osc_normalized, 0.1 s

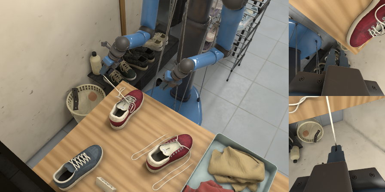R 503 -261 992, 38 -38 -84, 92 5 39, 2. L 359 48 921, 19 -43 -88, 47 -75 47, 13. Base. Camera 1162 424 2039, -50 -31 -81, -55 84 2

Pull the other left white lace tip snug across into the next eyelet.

[-0.037, -0.156, 0.040, 0.024, -0.001, -0.016, 1.00, 0.004, 0.000, 0.002, 0.006, 0.000, 0.007, 0.73, 0.000, 0.000, 0.000]
